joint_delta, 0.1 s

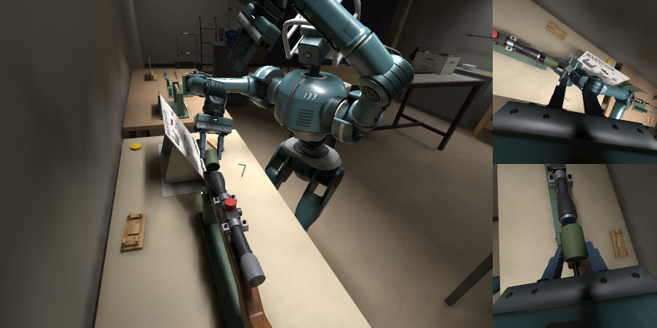R joints 91 31 -79 104 -103 66 5, 514 4 237, 42 47 -77, 89 -39 25, 42. L joints 129 23 -76 75 -65 93 55, 454 32 509, 31 -41 -86, -22 -91 35, 30. Torso joints 331. Base. Camera 878 526 629, -59 -59 -55, -74 67 7

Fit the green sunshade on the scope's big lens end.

R499496499496498499501490 B500500500
